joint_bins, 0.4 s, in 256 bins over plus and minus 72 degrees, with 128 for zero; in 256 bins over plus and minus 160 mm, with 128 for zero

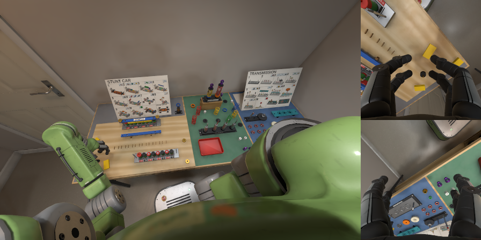R joints 85 -28 82 63 111 158 -21, 112 -563 179, 0 0 -100, 68 73 0, 126, tips 18 -74 147, 18 74 147, -18 74 147, -18 -74 147. L joints 23 -21 62 78 105 165 25, 415 338 144, 0 -1 -100, -55 84 -1, 36, tips 19 26 147, 18 -26 147, -18 -26 146, -18 25 147. Torso joints 778. Base. Camera 98 -18 792, 52 -16 -84, -29 -96 0

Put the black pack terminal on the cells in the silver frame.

128 127 130 128 127 129 127 255 128 128 128 128 128 128 128 128 128 128 128 128 133 157 105 111 157 95 152 73 128 128 128 128 128 128 128 128 128 128 128 128 126 128 128 128
